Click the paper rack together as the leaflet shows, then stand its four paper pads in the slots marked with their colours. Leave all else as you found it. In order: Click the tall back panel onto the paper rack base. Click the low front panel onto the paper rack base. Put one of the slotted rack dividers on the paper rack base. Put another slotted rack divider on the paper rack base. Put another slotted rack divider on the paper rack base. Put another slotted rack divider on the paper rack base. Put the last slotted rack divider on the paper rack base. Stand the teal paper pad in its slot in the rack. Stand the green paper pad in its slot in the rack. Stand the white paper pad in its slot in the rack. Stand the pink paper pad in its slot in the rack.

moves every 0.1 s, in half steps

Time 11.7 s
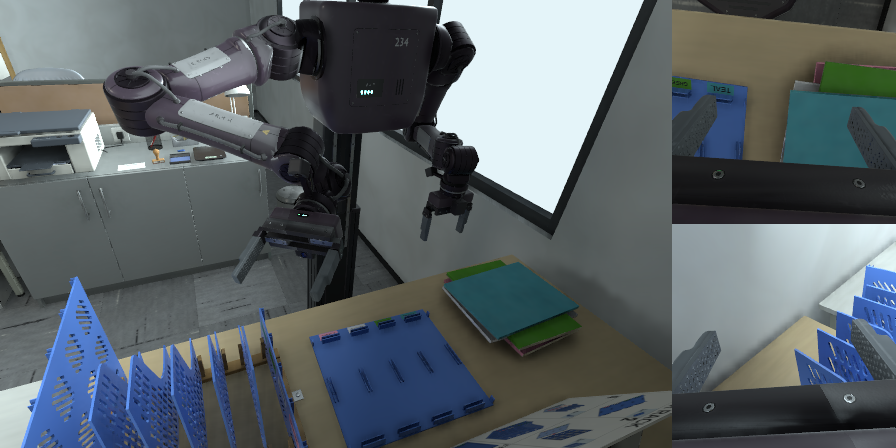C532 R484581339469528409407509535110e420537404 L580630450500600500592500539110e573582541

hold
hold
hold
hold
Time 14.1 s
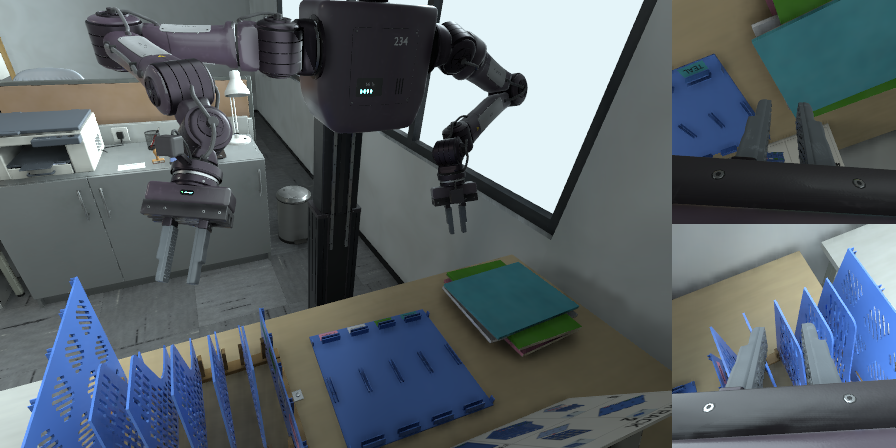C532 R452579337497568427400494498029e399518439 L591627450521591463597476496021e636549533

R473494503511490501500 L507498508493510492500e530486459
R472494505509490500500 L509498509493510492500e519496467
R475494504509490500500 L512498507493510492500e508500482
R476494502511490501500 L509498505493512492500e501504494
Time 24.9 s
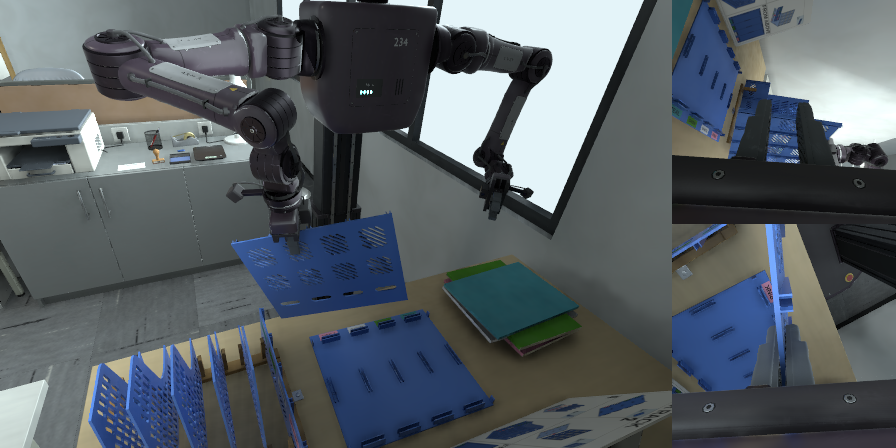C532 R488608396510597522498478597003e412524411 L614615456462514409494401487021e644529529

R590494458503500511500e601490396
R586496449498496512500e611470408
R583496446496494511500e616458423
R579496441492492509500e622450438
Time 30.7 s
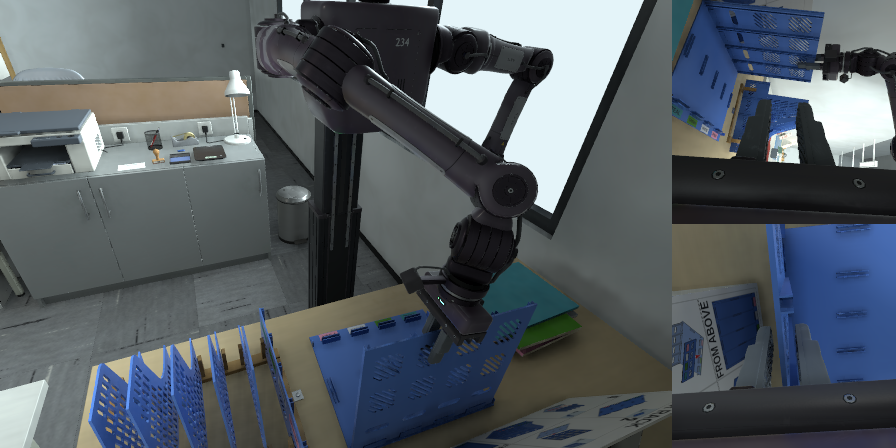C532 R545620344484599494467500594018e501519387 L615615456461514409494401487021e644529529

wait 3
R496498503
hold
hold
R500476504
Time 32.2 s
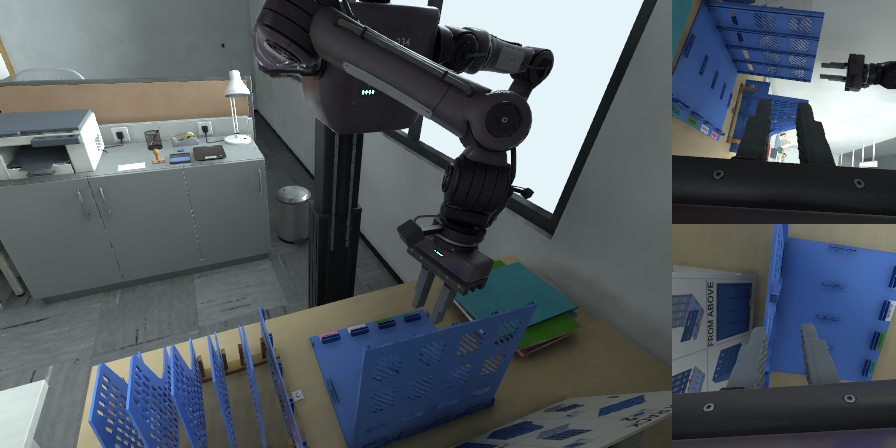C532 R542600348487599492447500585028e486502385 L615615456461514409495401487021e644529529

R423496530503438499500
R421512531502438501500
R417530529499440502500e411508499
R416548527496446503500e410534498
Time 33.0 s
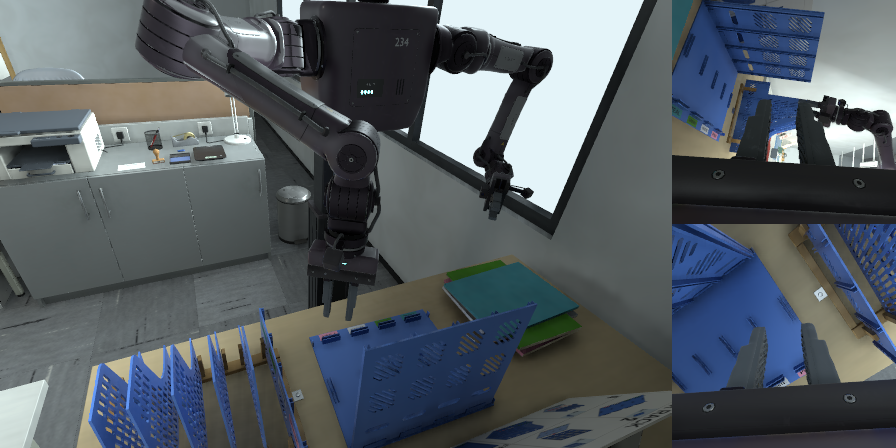C532 R505617360496598483401498512028e445511387 L615615456461514409494401487021e644529529

R422572525498462499500e420550533
R422570525501464498500e426544539 Le499500502
R422570525501464498500e431542546
R422570525501464498500e433540550
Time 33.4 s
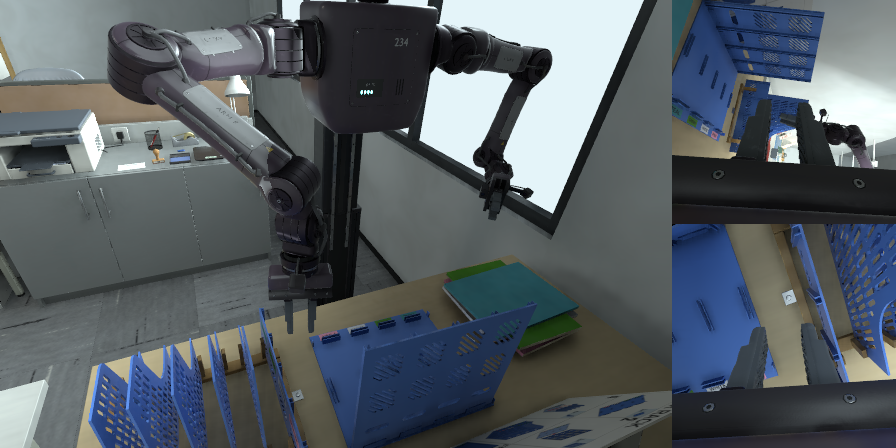C532 R490631365501598482401499488028e428522395 L614615456461514409494401487021e644529529

R425566524501466498500e444530547
R438552520501472498500e459518537
R455536516501478498500
R477518508
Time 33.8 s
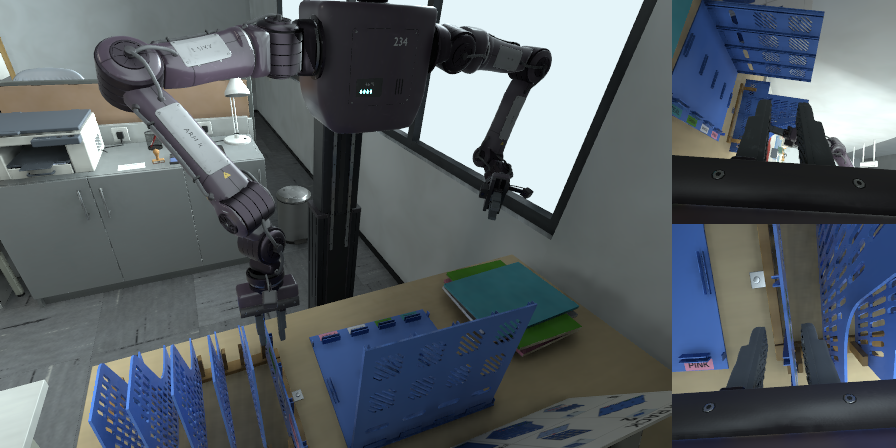C532 R475645370506599484407500463028e419526404 L614615456461514409494401487021e644529529

R494506503
hold
hold
hold
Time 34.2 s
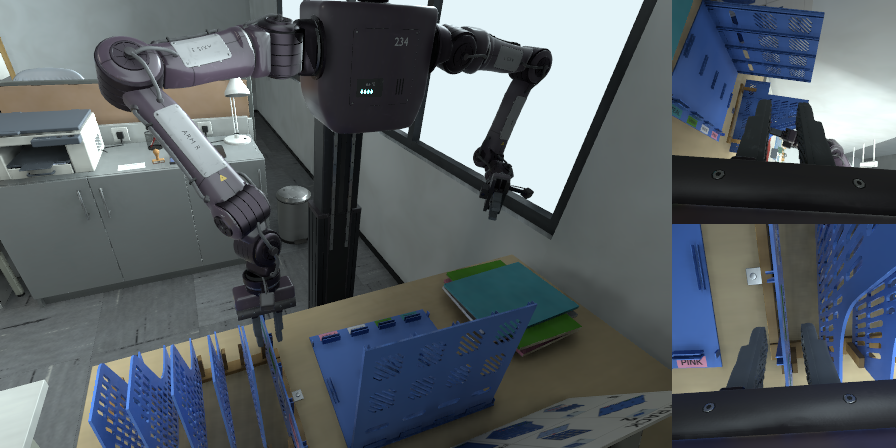C532 R474646370507599484407500462028e418527404 L615615456461514409494401487021e644529529

hold
R499498502
R502498501
L499500502
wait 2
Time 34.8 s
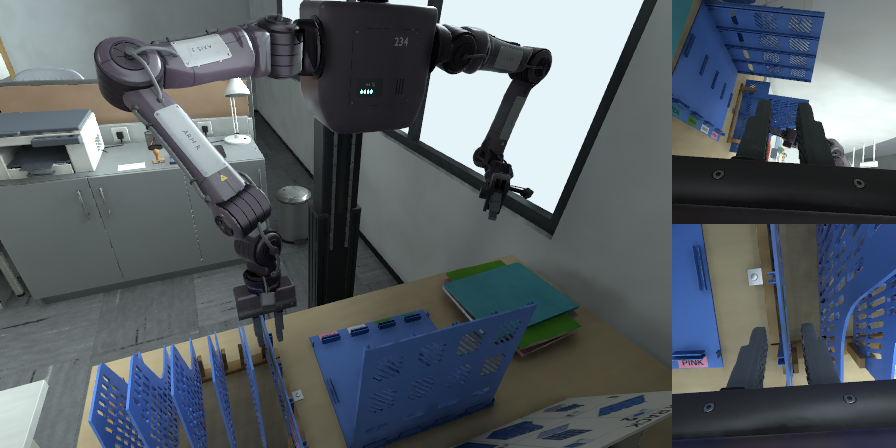C532 R475646370507599484407500463028e419527404 L614615456461514409494401487021e644529529

hold
R500514500500498500500
R502532497498496499500
R503546495
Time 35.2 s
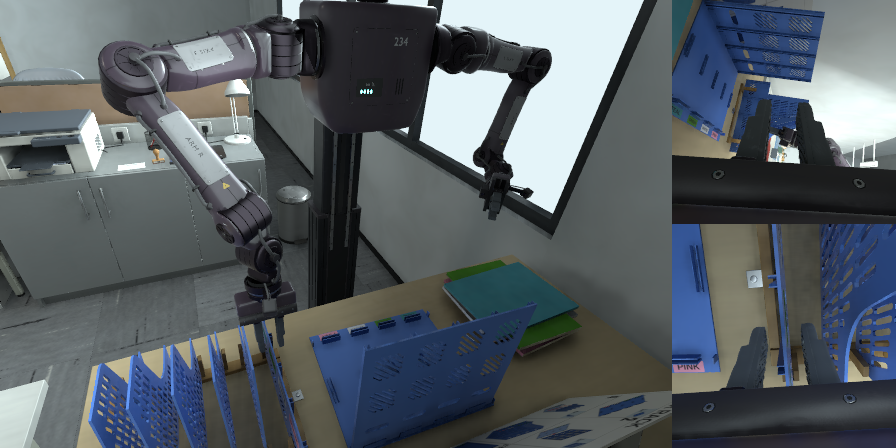C532 R475651369507598484408500461028e420528402 L614615456461514409494401487021e644529529

R504552493
R504548493
R500540496e518530492
R498522499e507522499
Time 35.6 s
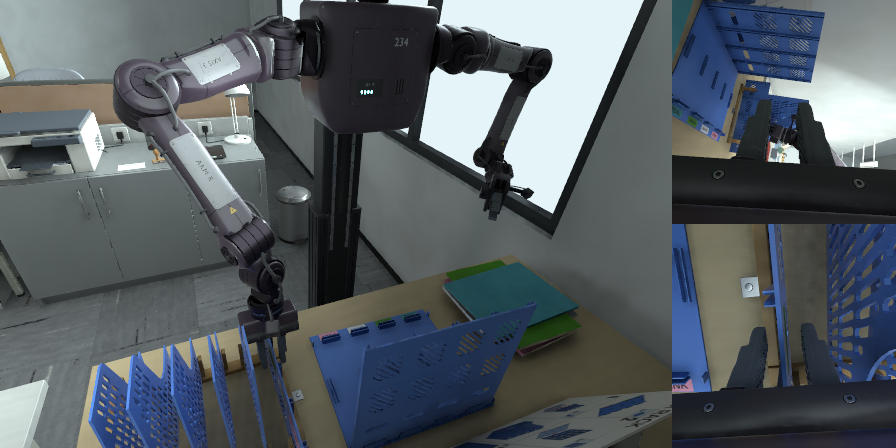C532 R476661367507599484408500461028e426534399 L615615456461514409494401487021e644529529

hold
hold
R499498502499500502472
hold
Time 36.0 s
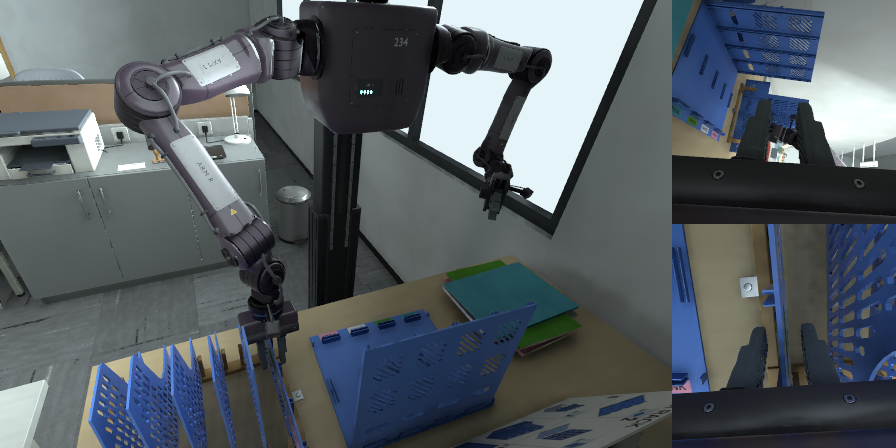C532 R476661368507598484408500461028e426535399 L614615456461514409494401487021e644529529

hold
hold
hold
hold
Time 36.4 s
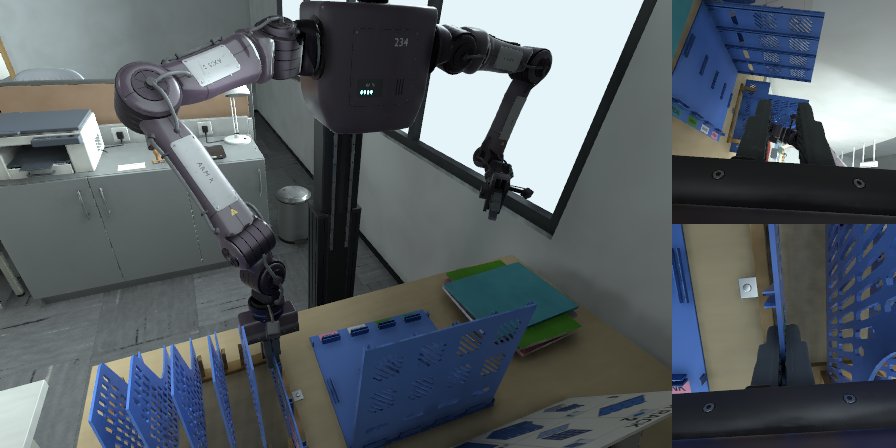C532 R476661367506598484408499461003e426535399 L614615456461514409494401487021e644529529

R501496503501500498500
R499482502
R499462502
R499446502
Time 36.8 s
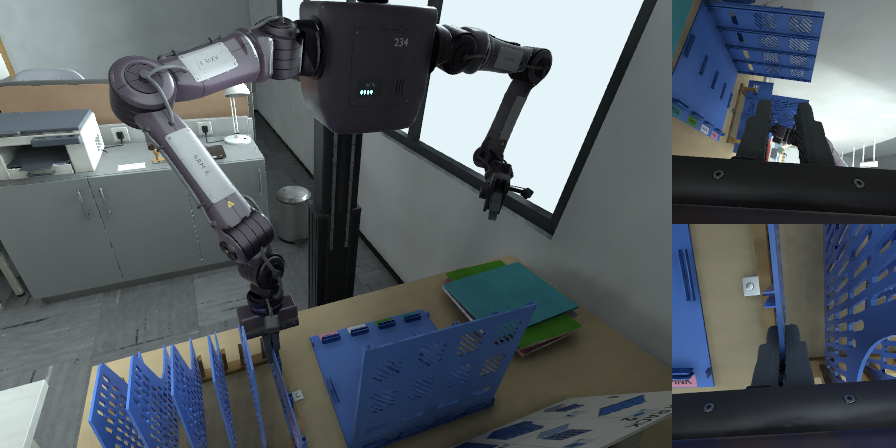C532 R476655367507598484408500461003e424533400 L614615456461514409494401487021e644529529

R499438502
R499444502
R499456502
R499476502
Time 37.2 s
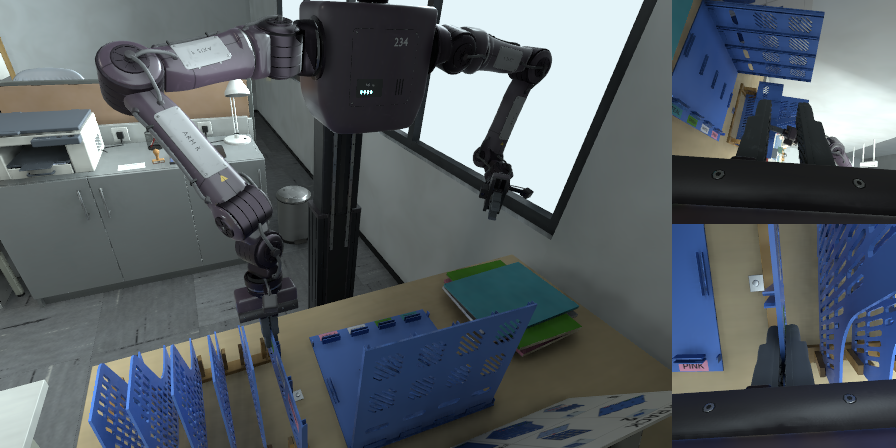C532 R476644367507598484408500461003e419528404 L614615456461514409494401487021e644529529

R500490500
hold
hold
R517494514498512499500
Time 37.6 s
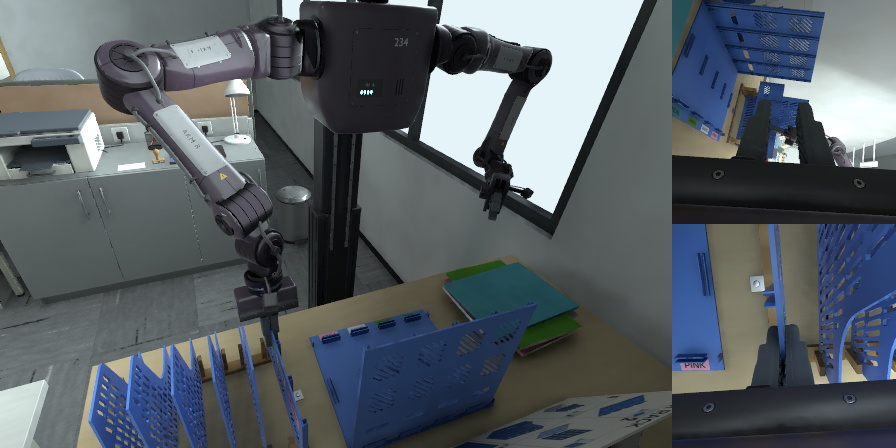C532 R476644368506598484407500462003e418528404 L614615456461514409494401487021e644529529

R539486529497524496500
R561482543497536494500
R577482555497548494500
R587486558498554495500e560520454
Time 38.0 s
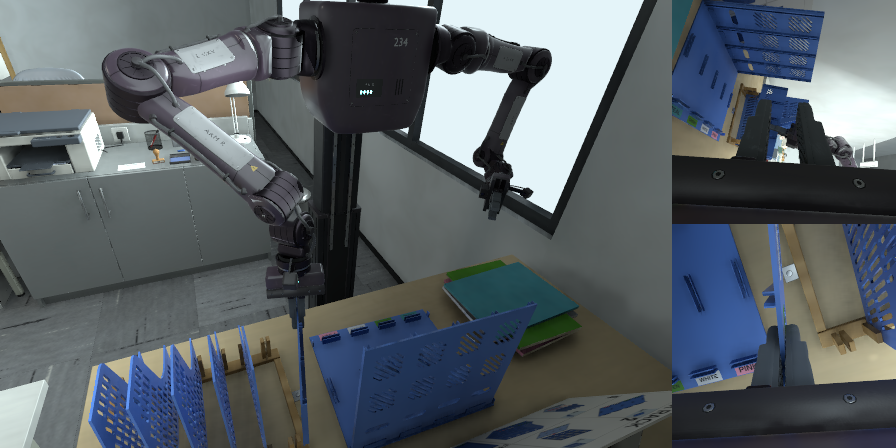C532 R491641378505598480400504492003e423530401 L614615456461514409494401487021e644529529

R589492559498556495500e579528448
R589498559497556496500e595540450
R586504559497556496500e609546456
R586506559497558498500
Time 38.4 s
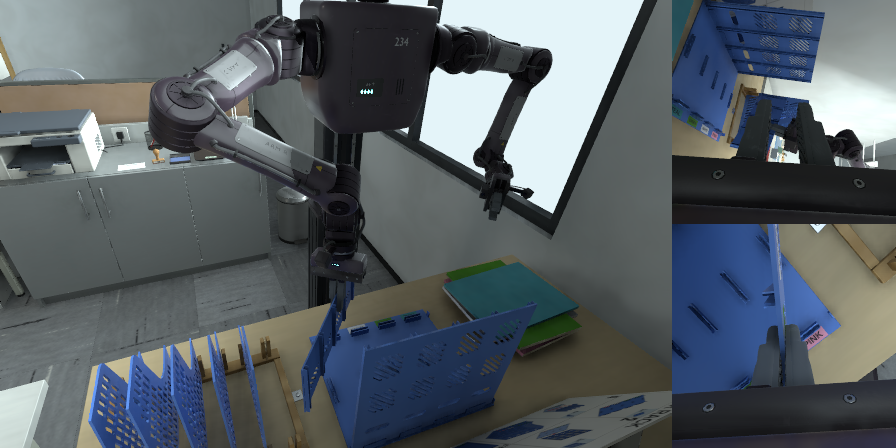C532 R508641388500598478405506529003e443538390 L615615456462514409494401487021e644529529

R584510558497562498500
R580516561500564500500e645538487
R578522562503564502500e650516494
R573528557506564501500e639500505
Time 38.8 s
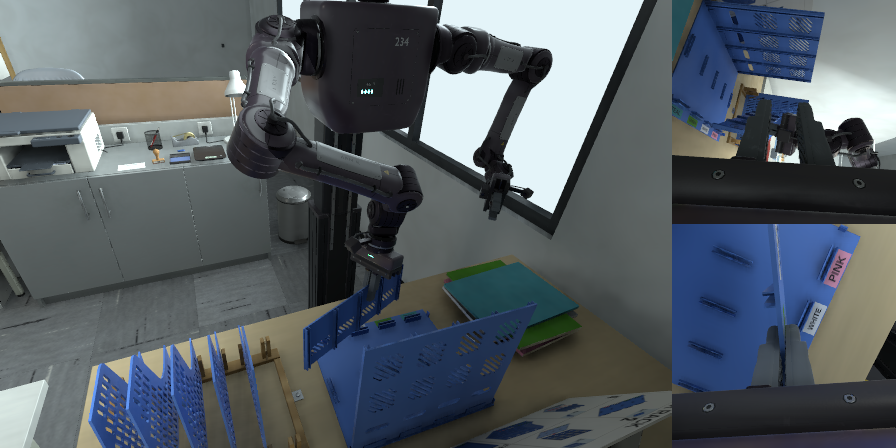C532 R529645403488598482433505574003e473547387 L615615456462514409494401487021e644529529

R569532557507562499500e617498515
R560530549508554498500e592500519
R545530539508542498500e563508522
R527534522505526498500
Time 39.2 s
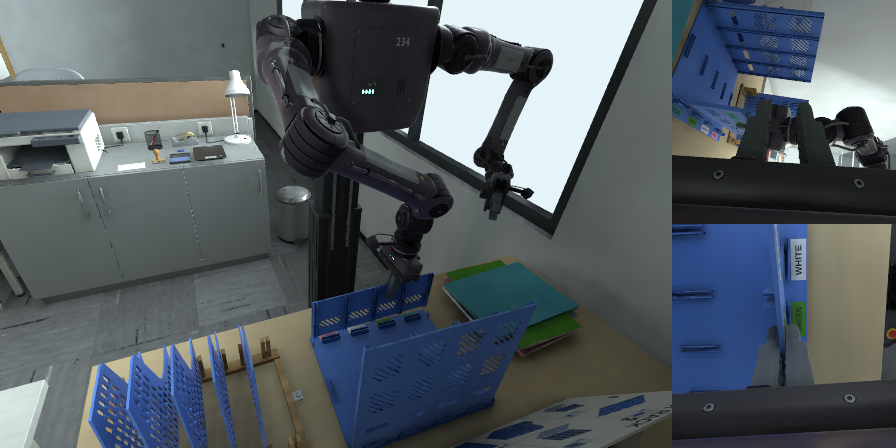C532 R540652412483598492462501592003e494547390 L615615456461514409494401487021e644529529

R512534511503512499500
R502522505
hold
R497498501500500500500
hold
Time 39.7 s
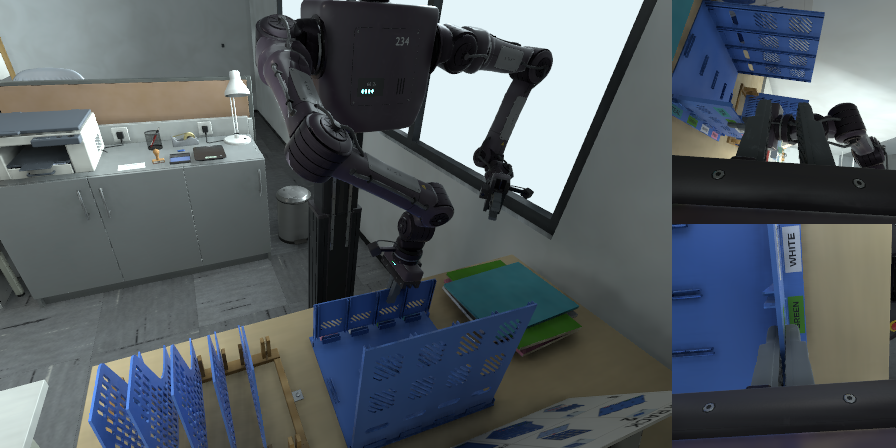C532 R542657413483598494467500594003e496550393 L615615456461514409494401487021e644529529

hold
R498502499
R501506498
R500510500
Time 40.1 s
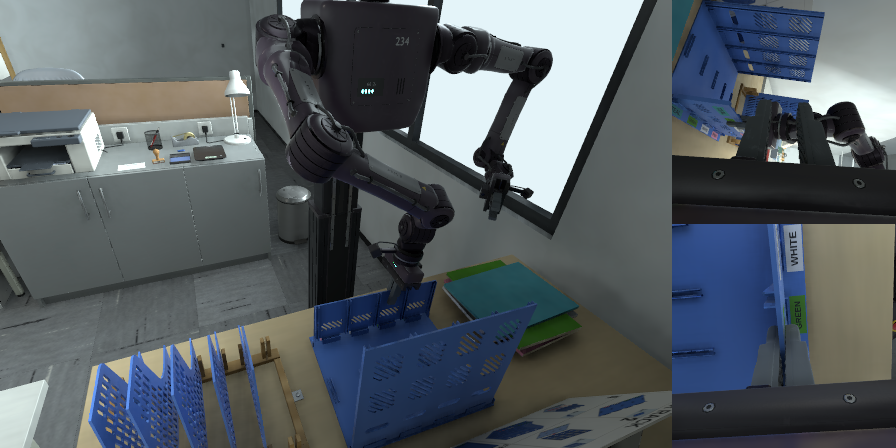C532 R543658413483598494467500594003e496551393 L615615456461514409494401487021e644529529

R497510501
R497510501
R497508501
R497508501
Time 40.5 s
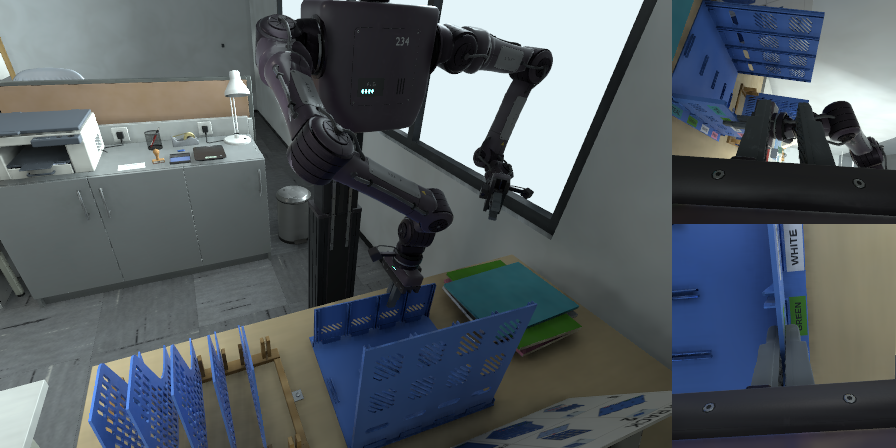C532 R543660413483598494467500594003e496552394 L615615456461514409494401487021e644529529

R497510501
R497510501
R497510501
R497508501
